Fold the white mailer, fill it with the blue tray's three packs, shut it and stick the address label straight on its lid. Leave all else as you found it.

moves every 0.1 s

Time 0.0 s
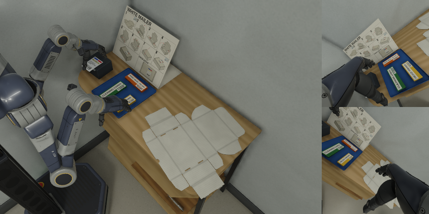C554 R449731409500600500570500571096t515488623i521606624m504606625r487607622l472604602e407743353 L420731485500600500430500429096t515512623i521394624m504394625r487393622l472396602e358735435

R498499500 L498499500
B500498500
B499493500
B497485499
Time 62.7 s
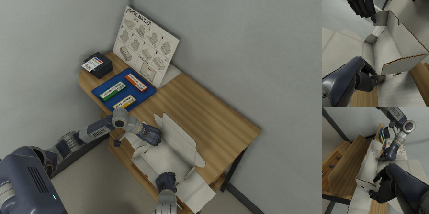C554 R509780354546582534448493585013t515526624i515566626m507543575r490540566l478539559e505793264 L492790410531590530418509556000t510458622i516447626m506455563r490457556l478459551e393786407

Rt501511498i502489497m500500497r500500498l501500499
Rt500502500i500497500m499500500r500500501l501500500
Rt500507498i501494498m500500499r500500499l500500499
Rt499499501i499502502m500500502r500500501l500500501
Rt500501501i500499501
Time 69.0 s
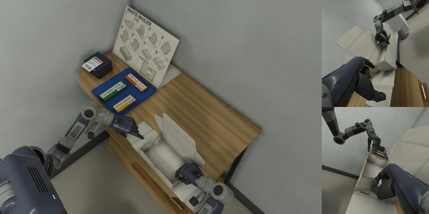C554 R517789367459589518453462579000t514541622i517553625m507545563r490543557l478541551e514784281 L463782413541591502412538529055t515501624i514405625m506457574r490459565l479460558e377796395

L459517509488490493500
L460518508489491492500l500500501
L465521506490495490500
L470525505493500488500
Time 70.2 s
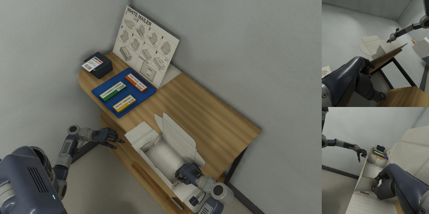C554 R517789367459589518453462579000t514541622i517553625m507545563r490543557l478541551e514784281 L445814421583553484448585511055t515501624i514405625m506457574r490459566l478460559e378810360

L520499512
L513489509
L507479504501501502500e495498508
L505473500501502503500e494497508
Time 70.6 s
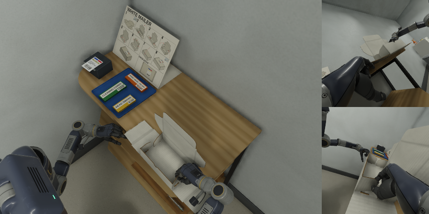C554 R517789367459589518453462579000t514541622i517553625m507545563r490543557l478541551e514784281 L449808423582554483447584512055t515501624i515406625m506457574r490459566l478460559e376809366

L505470497501503504500
L507469495501505505500
L510470492501506506500i501499500
L513473490501507506500
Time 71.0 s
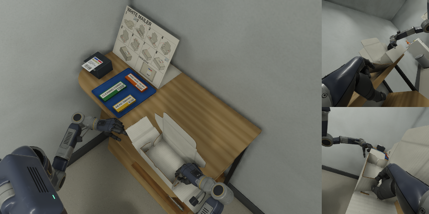C554 R517789367459589518453462579000t514541622i517553625m507545563r490543557l478541551e514784281 L452794420576561478442579517054t515501624i515407625m506457574r490459566l478460559e374807371

L516475488502507507500
L516477487502507507500
L511486492
Li500498500
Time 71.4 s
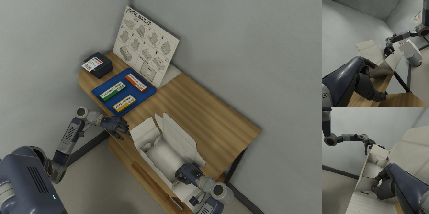C554 R517789367459589518453462579000t514541622i517553625m507545563r490543557l478541551e514784281 L457787416570567474438574524054t515501624i515407626m506457574r490459566l478460559e374805379

L501500500500500500500
hold
hold
L506497499501503502500t500496500i500502500
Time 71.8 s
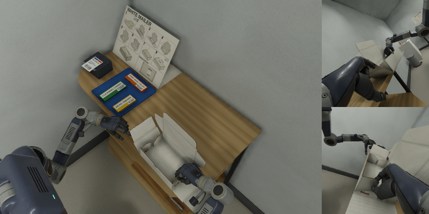C554 R517789367459589518453462579000t514541622i517553625m507545563r490543557l478541551e514784281 L457786416569567474437574524054t515501624i515407626m506457574r490459566l478460559e374805379

L510492498502505503500t500488500i500510500
L512491498502506504500i500510500
L512492497501506504500t500489500i500509500
L512492497502506504500t500490500i500510500
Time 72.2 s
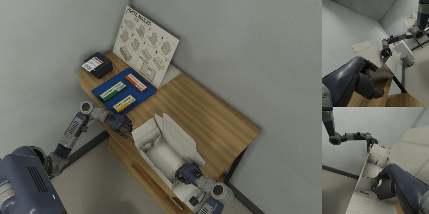C554 R517789367459589518452462579000t514541622i517553625m507545563r490543557l478541551e514784281 L461782414563572469436570532034t515488625i515420626m506457574r490459566l478460559e375801387

L511491497502506504500t500490500i500511500
L511492496502506504500t500491500i500506500e502487521
L512493496503506505500t500499500i500505499
L512494495503506505500t501488497i502515496m500500498r500500498l501500499
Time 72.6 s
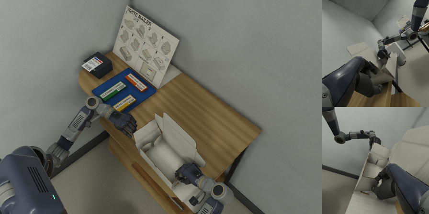C554 R517789367459589518453462579000t514542622i517553625m507545563r490543557l478541551e514784281 L466779412554577467435564541020t515480625i516433625m506457574r490459566l478460559e376795396

L511494495503506505500t502478494i503524492m500500497r500500497l501500497
L512495494503506505500t502476493i503519493m500500497r500500497
L512495493504506505500t499506502i497483504m500500502r500500501l500500501
L513495492504506505500i497473507m500500503
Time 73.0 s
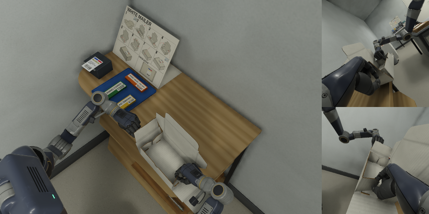C554 R517789367458589518453462579000t514543622i517553625m507545563r490543557l478541551e514784281 L469776411546582466435557550002t516467622i517443623m506457573r490459564l479460558e380790403

L514496491504505506500i496470506
L516498489504503506500i498479502
L517499488505502506500i499486500
L517500488506501507500t500501500
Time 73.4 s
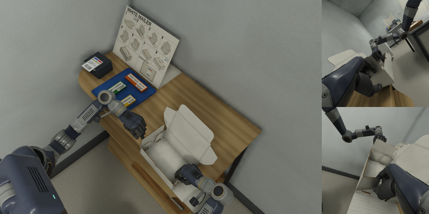C554 R517790367457588517453461580000t511545620i517553625m507545563r490543557l478541551e513785281 L474774407538587469433549556019t515476624i515427625m507457574r490459566l479460559e384785408

L515500488507500508500i499493500
L515504487507500509500i499490501
L516507487508500510500
L515511488509500510500i498481503
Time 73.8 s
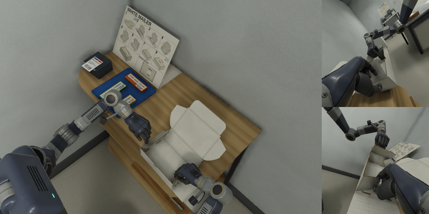C554 R516791367458589517453463580000t511544621i518553625m507545563r490543557l478541551e514785282 L478775404527594478428535559014t515476624i516436623m507457574r490459566l479460559e389779412

L514514490508500510500i498480503e510487508
R499513500 L509516494508500510500
L505516497508500509500i500497500
L503516499507500509500i500502500
